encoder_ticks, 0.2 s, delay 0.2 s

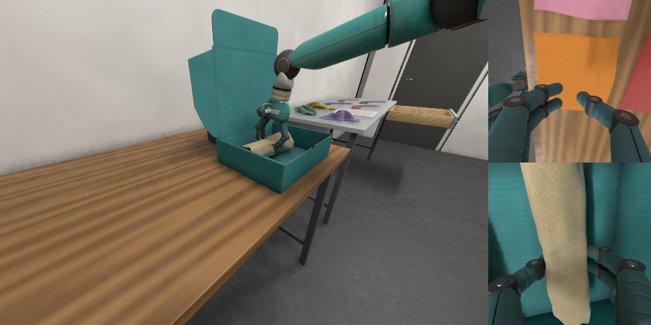R joints 56 84 -63 82 92 -63 13, 481 -511 860, 17 0 -99, 99 -3 17, 43, tips 0 -33 146, 12 27 147, -12 28 147. L joints 94 78 -90 112 -82 75 52, 420 280 949, -1 1 -100, 100 0 -1, 19, tips 0 18 145, 12 -17 147, -12 -17 146. Torso joints 482. Base. Head -46 28. Camera 172 -66 1066, 61 -63 -47, -72 -70 0
2685,3004,1336,2980,3092,1332,2198,43,0,-33,146,12,27,147,-12,28,147,3120,2935,1024,3324,1113,2899,2638,19,0,18,145,12,-17,147,-12,-17,146,482,0,0,2048,1526,2366

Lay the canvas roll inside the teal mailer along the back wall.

2688,2954,1334,2920,3072,1350,2184,28,0,-16,142,12,13,143,-12,15,144,3120,2936,1024,3324,1113,2899,2638,18,0,19,145,12,-17,147,-12,-17,146,482,0,0,2048,1526,2366
